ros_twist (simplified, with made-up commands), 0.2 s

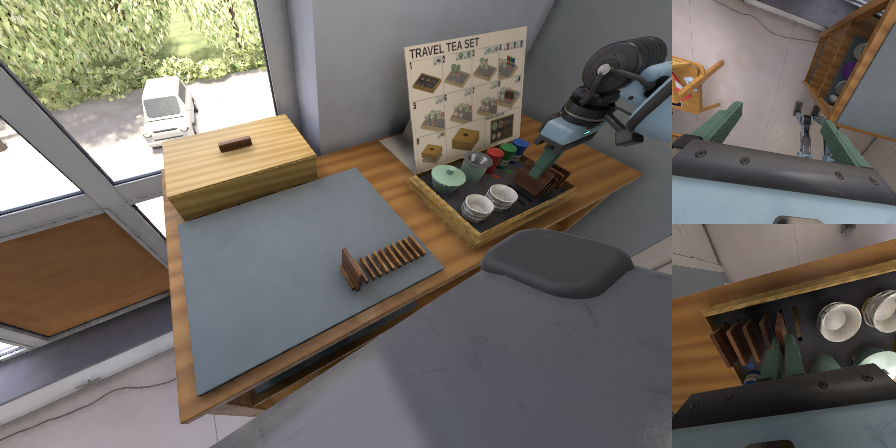R 346 -650 94, -1 0 -100, 6 100 -1, 5. L 445 380 293, 0 0 -100, 0 -100 0, 110. Base. Head -30 51. Camera 195 -38 441, 55 -32 -78, -50 -87 0

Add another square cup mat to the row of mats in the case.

right_twist: {linear: {x: 0.007, y: -0.005, z: -0.032}, angular: {x: 0.00, y: 0.00, z: 0.00}}
right_gripper: {position: 0.000}
left_twist: {linear: {x: 0.000, y: 0.000, z: 0.000}, angular: {x: 0.00, y: 0.00, z: 0.00}}
left_gripper: {position: 0.110}
cmd_vel: {linear: {x: 0.000, y: 0.000}, angular: {z: 0.00}}
head: {pan: 0.00, tilt: 0.00}
